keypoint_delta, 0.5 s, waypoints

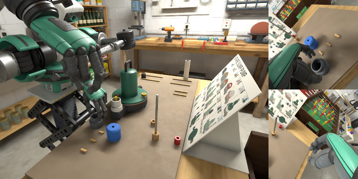R -105 129 293, 0 100 0, 94 0 -34, 16, tips 15 32 124, 24 63 125, 6 62 125, -10 40 66, -22 39 59. L -172 363 529, 0 100 0, -77 0 64, 62, tips 15 -8 124, 24 -85 125, 6 -85 125, -10 -40 66, -21 -39 60. Base. Camera 1254, -1 43 90, 100 3 0

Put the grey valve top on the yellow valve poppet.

R500500500496500502504500499t500500500i500500500m500500500r500500500l501500499 L500510500506500496495500505t500495500i500504500m500504500r500499499l500500500 B500500500
